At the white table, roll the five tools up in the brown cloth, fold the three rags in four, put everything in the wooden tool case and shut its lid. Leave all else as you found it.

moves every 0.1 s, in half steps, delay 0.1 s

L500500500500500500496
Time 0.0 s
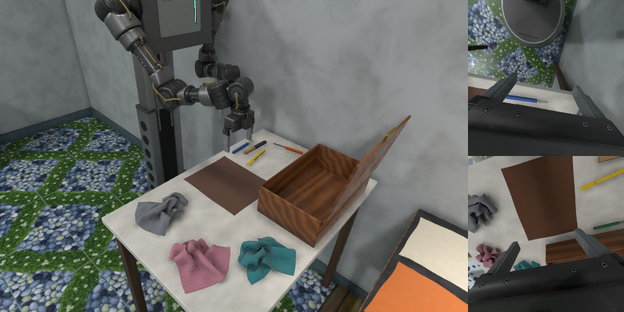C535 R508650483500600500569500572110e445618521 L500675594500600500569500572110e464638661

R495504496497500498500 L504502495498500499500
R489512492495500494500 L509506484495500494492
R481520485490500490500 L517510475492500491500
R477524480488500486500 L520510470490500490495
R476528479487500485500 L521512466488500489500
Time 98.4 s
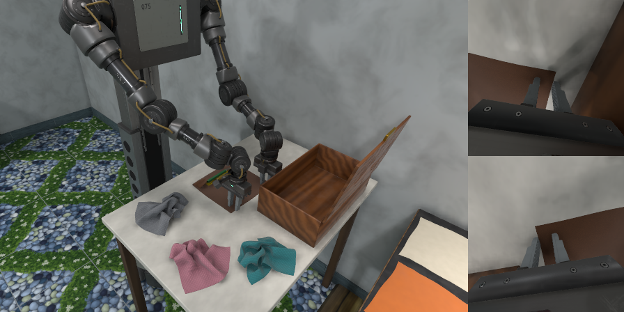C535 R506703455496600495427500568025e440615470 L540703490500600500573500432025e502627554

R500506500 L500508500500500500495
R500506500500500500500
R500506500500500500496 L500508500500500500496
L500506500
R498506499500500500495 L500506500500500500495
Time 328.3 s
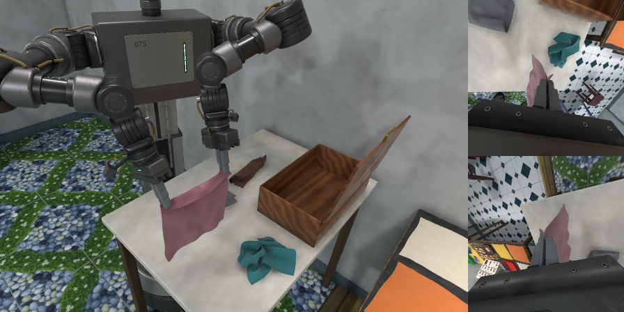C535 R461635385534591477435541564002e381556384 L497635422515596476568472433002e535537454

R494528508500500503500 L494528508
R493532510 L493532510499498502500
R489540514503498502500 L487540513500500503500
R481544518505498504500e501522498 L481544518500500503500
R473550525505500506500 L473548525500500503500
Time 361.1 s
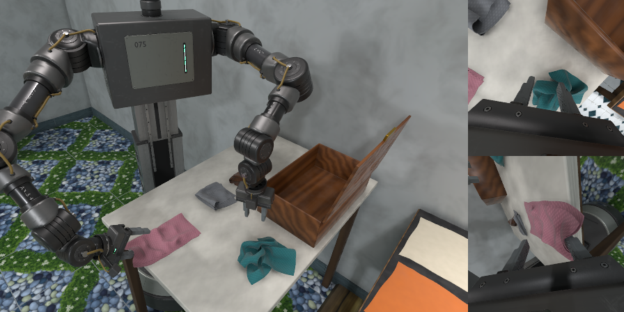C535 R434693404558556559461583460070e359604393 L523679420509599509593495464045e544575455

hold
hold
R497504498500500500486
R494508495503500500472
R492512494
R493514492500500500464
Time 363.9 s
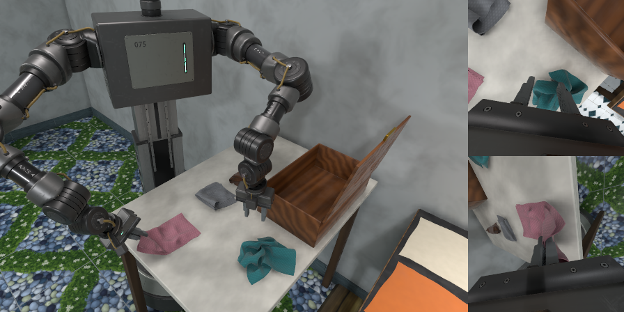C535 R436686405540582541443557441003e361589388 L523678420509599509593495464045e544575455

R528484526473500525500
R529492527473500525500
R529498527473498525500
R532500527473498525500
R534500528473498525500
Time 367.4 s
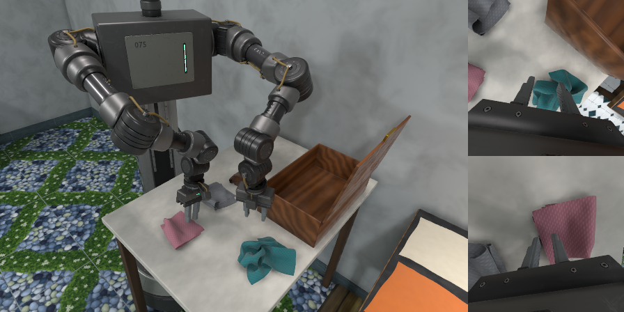C535 R468699434493598480434481428024e439596413 L523679420509599509593495464045e544575455

R515502519508500493500
R515500517508498493500
R513496510508498493503
R509486504509500492500
R507474498510500493506
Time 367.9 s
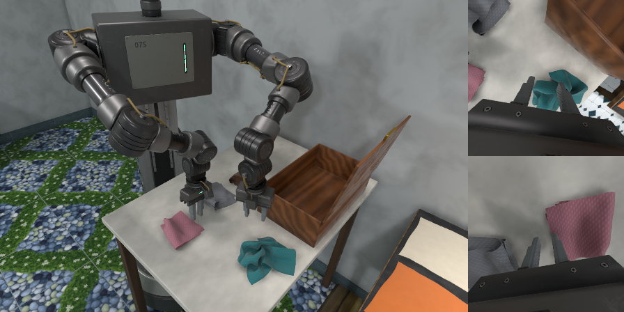C535 R473699439500599487433490426027e437596411 L523679420509599509593495464045e544575455

R506460495510500493500
R504450491510500493504
R501446483509500494500
R493450472508502496505
R486452459507504498500
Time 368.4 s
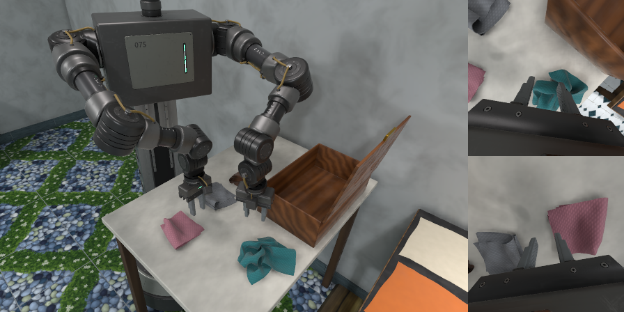C535 R474689436506600496433500426039e430588402 L523679420509599509593495464045e544575455

R479454451507504498505
R479458451e458456466
R480466460504502498500
R490480477
hold
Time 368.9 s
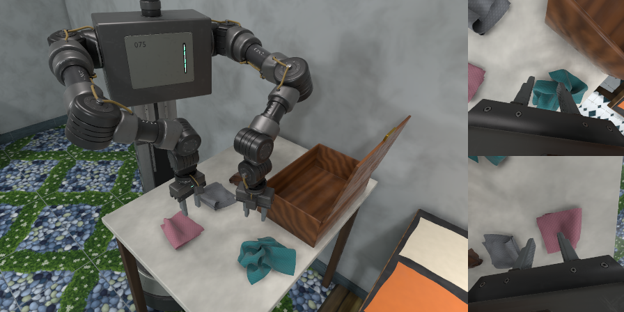C535 R469679426507600499431505428044e421580396 L523678420509599509593495464045e544575455

hold
hold
hold
L507516498502504501500
L513534493503510502500
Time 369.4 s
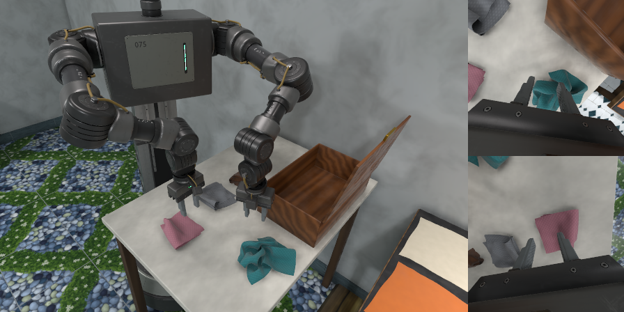C535 R469678425508600500431505428044e420580395 L523679420509599509593495464045e544575455

L520550490505516504500
L521554489505516504500
R498500499 L521552489505514504500
L517548491502510504500
L512544494
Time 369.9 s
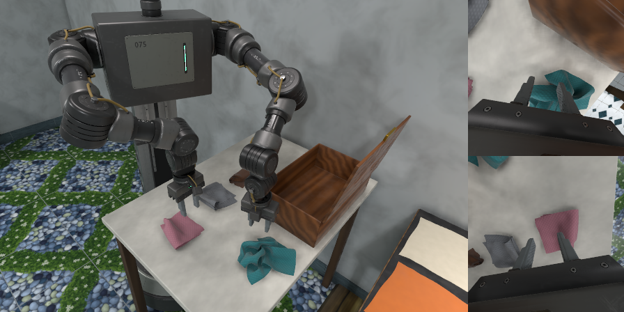C535 R469678425507600500431505428044e420580395 L527689417507599512589499454045e540583454

L511540496500502500500
L510536497
L508532496
L504526498
L504520498
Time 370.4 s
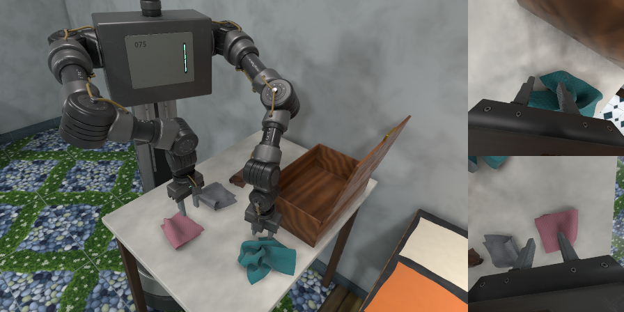C535 R469678425508600500431505428044e420580395 L530699416506599513588501452045e536591453

L503512500
hold
hold
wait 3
L499498502
hold
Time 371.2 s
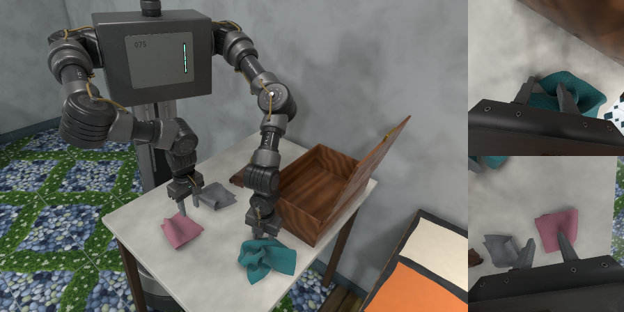C535 R469678425508600500431505428044e420580395 L531702416507599513588500452045e535593453

hold
L500500500
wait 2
L500502500
L500504500
L499506502
L499506502
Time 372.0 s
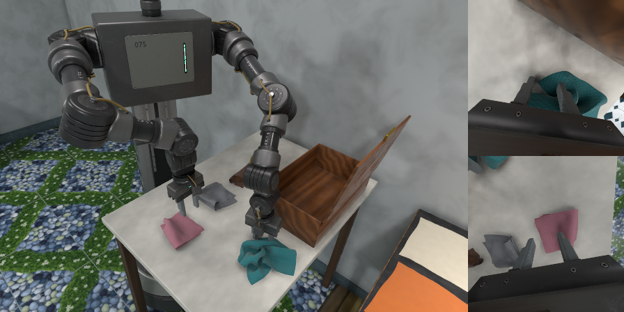C535 R469678425508600500431505428044e420580395 L531702416507599513588500452045e535593453

L499506502500500500494
L502506501
hold
L499506502
L499506502500500500495
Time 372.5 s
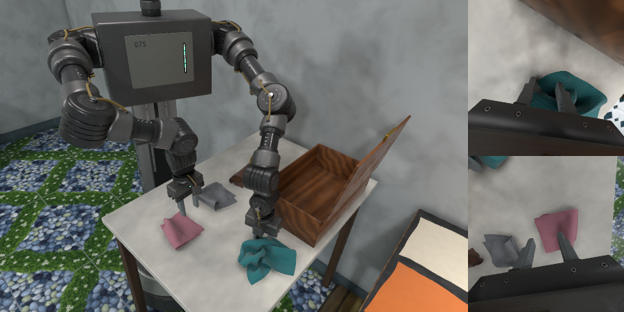C535 R469678425508600500431505428044e420580395 L531703416507599512588500452039e535594453

hold
hold
hold
L499506502502502501496
hold
hold
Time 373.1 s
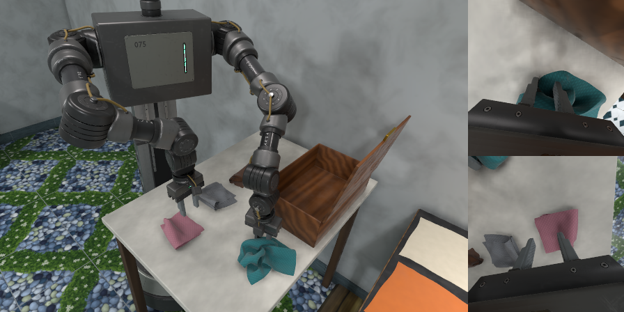C535 R469678425508600500431505428044e420580395 L531703416507599512588499452030e535594453

hold
L498506503500500503495
hold
hold
hold
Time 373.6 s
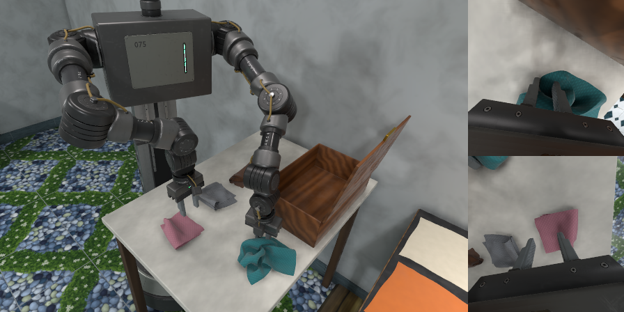C535 R469678425508600500431505428044e420580395 L531703416507599512587500451026e535594454

L499506502502500501495
hold
hold
hold
L499506502500500500496
hold
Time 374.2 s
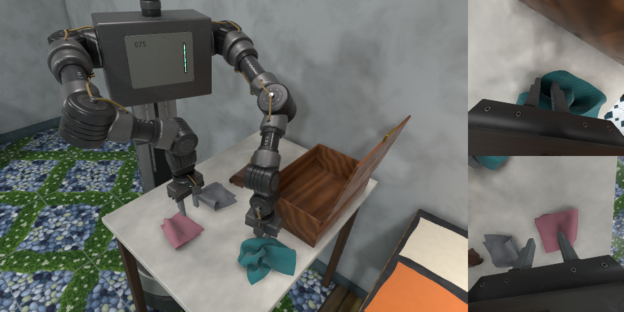C535 R469678425508600500431505428044e420580395 L531703416507599512587500451021e535594453

hold
hold
L498506503502500501495
hold
hold
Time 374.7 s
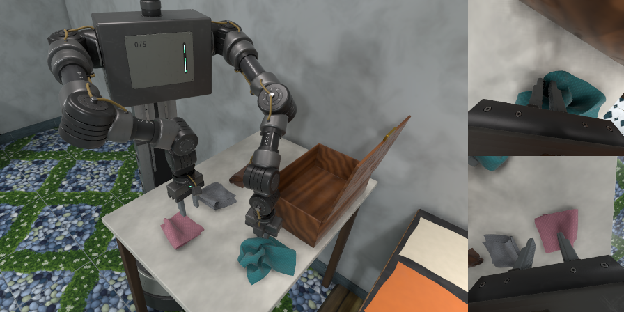C535 R469678425508600500431505428044e420580395 L531703416507599512588500452013e535594454

hold
L500506503502500501494
L500506503502500501494
L500506503500500500495
hold
hold
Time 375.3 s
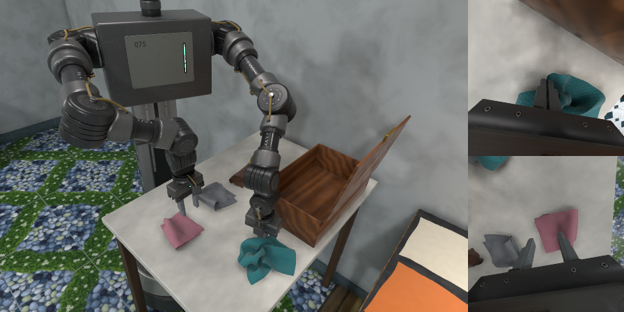C535 R469678425508600500431505428044e420580395 L531703416507599512588500452002e535594454

hold
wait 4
R500498493500502500500 L498494503
R498496486500506500500 L495482506
R497494478500508500500 L490470513498502499500
R495494476502506501500 L487466520497506498500
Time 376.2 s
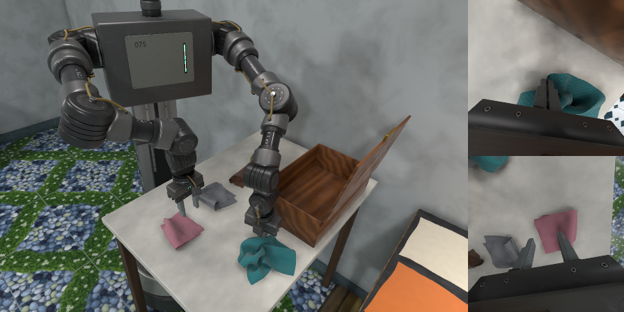C535 R469678424508600500430505429044e419579394 L530701417507599512587500452002e536592454

R495492474502506501500 L480468530494510495500
R495492474500508500500 L476470537492514494500
R495492471500510500500 L473472542489514494500
R495492471500510500500 L473472542489516494500
R495492471500508500500 L474478543490516493500e516474505
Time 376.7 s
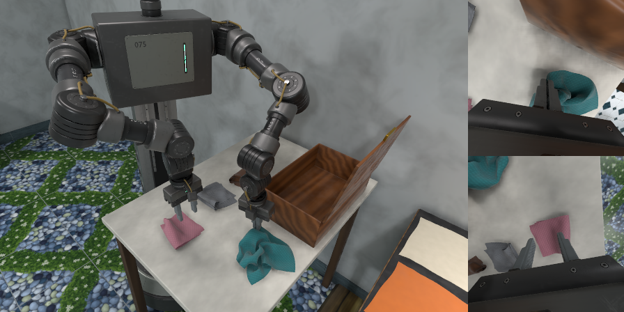C535 R467676416507600500425505434044e415577392 L525693425512599504582492444002e547584458

R495492471501508498500 L473482542490516493500e509480502
R495492474501508498500 L473484542492516494500
R495492474500508500500 L473486542493518492500
R496494479502506501500 L474488541493518492500
R498494483502506501500 L473488542493518492500
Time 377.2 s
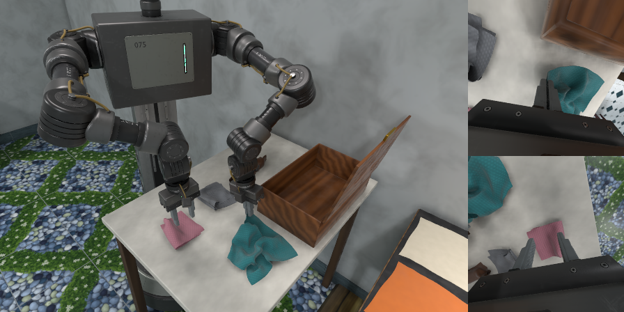C535 R466674410508600500421506439044e412576390 L519689434517598495574484434002e548581458

R498496489 L473490542492518494500
R499498492 L473490542492518494500
L474492541495516494500
L474490541495516494500
L473492542495516494500
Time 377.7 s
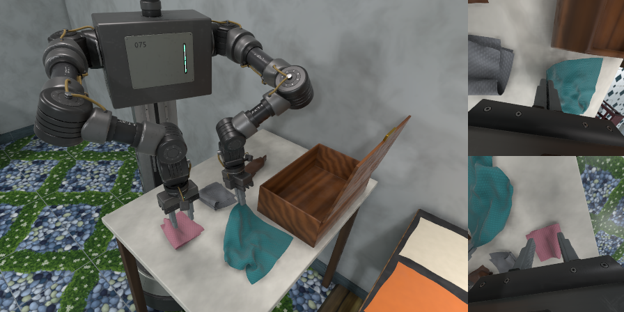C535 R466673407507600500419506441044e410575390 L512686445522597486561475425002e544582456

L473492542495516494500e460506477
L472494539495514494500e455506473
L476494537496514495500e453506476
L480496533496512495500e455512480
L485496526498508496500
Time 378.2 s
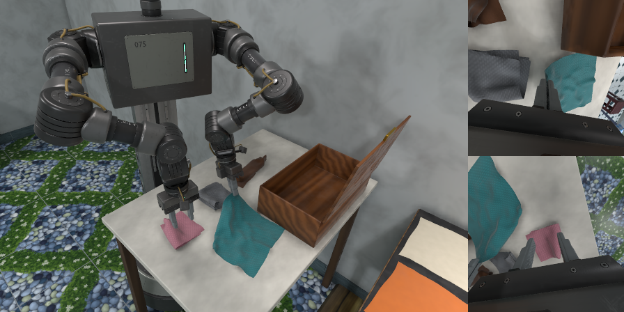C535 R466674407507600500419506441044e410575390 L506684455524595478550469419002e534584450

L491498516
L496500505498502499500
L500500500
hold
hold
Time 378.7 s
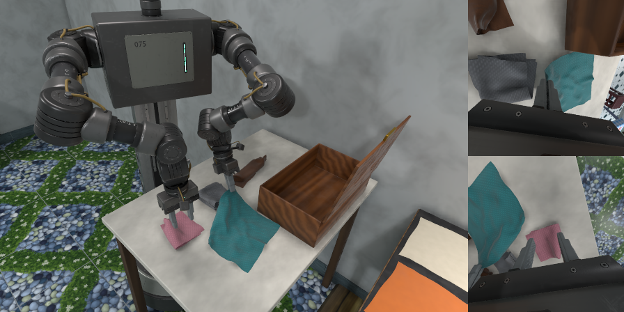C535 R466674407507600500419506441044e410575390 L504684458524594476547467418002e531585449

R503496492500510500500 L503508490503498502500
R507494485501520498500 L505516476505496506500
R509492479501526498500 L511522466506496509500
R511490478501528498500 L514524463506496509500
R512488474501532498500 L514524463506496509500e553514533
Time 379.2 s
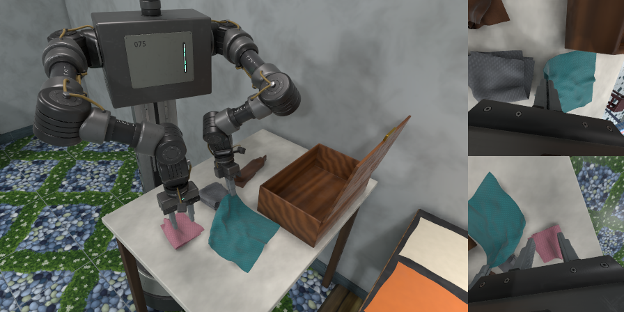C535 R467673405508600500413507450044e410575390 L505687454522595479550471418002e537585452

R513488473501536498500 L511520466504496508515e549524535
R512488471503538500500 L509514474504496505500e533520525
R515488471504538498500 L507508480500498503529
R514488468502540497500 L503502490
R513488467501540498500 L499496494500500500511
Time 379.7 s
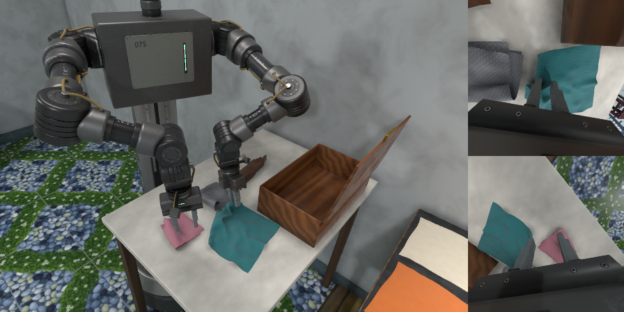C535 R470670398509600500403508478044e410575390 L508691446517597484554477419026e546589458

R514486468501542498500 L495484496
R514486468503542500500 L492474494
R517486468504542498500 L487460490502500501500
R515486467502540497500 L485450486503500502505
R514486468501540498500 L480440480504498505500
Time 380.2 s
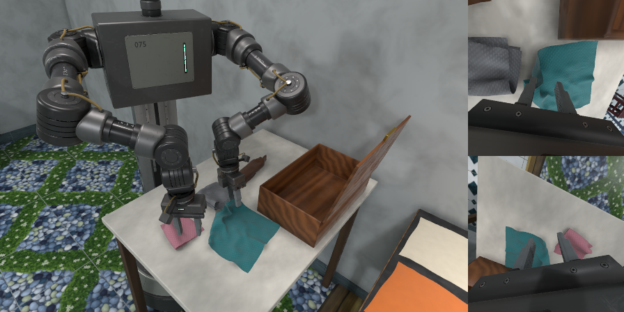C535 R474667390510600499401510514044e411575390 L507686445517597484554477419037e545585457

R513486470501540498500 L477434477505498506500
R515486471501538498500 L474434475505498506500
R515488471501538498500 L473436472505498506500e490442487
R513488473501534498500 L472438464505498506500
R511490473501532498500 L471438455505498506503
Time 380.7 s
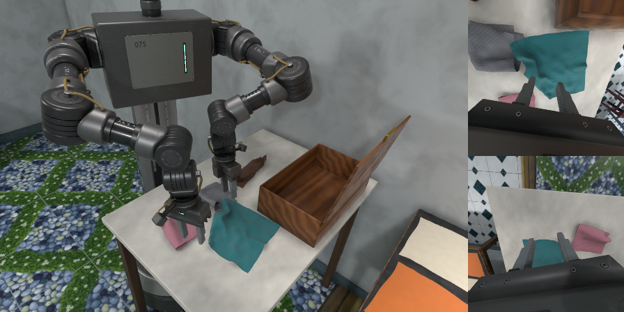C535 R477663383510599497412511546044e413575391 L501671439512598488556483419042e544573454

R510490477501530498500 L468438450504498505500
R510492480501526498500 L469442449502498507500
R508492483501522498500 L472448451502498507500e477452490
R507494485501518498500 L478458460e474446491
L488476476500500503500e478460493
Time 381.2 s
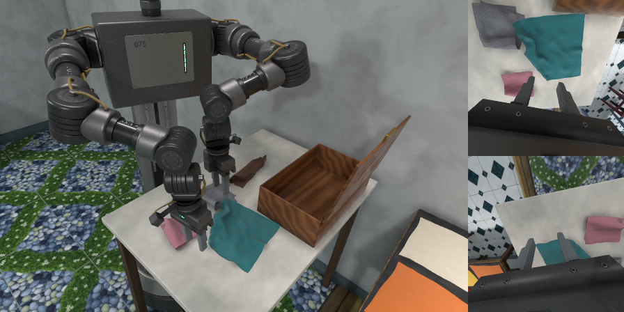C535 R480661377511599496427511567044e416575392 L493655426507599491558489419045e538558451

R501498496500504500500 L494490491
R500498500
L502500501
hold
hold
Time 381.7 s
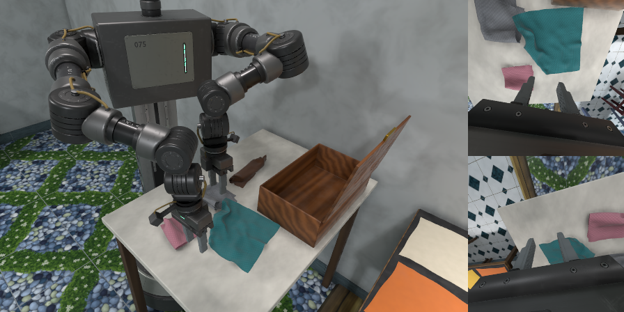C535 R480661376511599496429511569044e416575392 L492653424506599491558490419045e537556451

B500500501
B500500511
R500500500 B500500528
R504500501 L503500502 B500500546
R508500503 B500500556
